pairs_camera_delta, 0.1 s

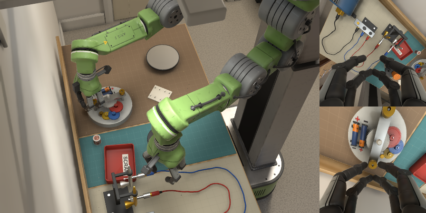R -241 -11 1526, -7 60 80, 65 63 -42, 22, tips 19 -19 146, 18 19 147, -18 7 147, -18 -7 147. L 15 165 1184, -1 55 83, -78 -53 34, 30, tips 19 23 146, 18 -23 146, -18 -5 145, -18 5 145. Base. Camera 1347, 1 -56 -83

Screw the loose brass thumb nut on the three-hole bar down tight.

R: position x=+0 y=+0 z=+0 grip=-19 thumb thumb_x=+0 thumb_y=+5 thumb_z=+0 index index_x=+0 index_y=-5 index_z=+0 middle middle_x=+0 middle_y=+0 middle_z=+0 ring ring_x=+0 ring_y=+0 ring_z=+0 | L: position x=+0 y=+0 z=+0 grip=+1 thumb thumb_x=+0 thumb_y=+0 thumb_z=+0 index index_x=+0 index_y=+0 index_z=+0 middle middle_x=+0 middle_y=+26 middle_z=-16 ring ring_x=+0 ring_y=-26 ring_z=-16 | base forward=+0 left=+0 turn_left=+0.0
